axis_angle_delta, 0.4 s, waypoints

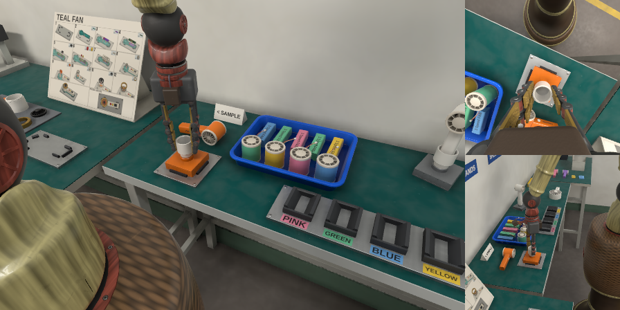R 469 110 76, 0 0 -100, -42 91 0, 39. Camera -23 -287 515, 69 37 -62, 44 -89 -4

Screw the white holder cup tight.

position: 0.1 -0.1 -0.1; rotation: 0.12 -0.17 0.98 3.8; gripper: 5.0
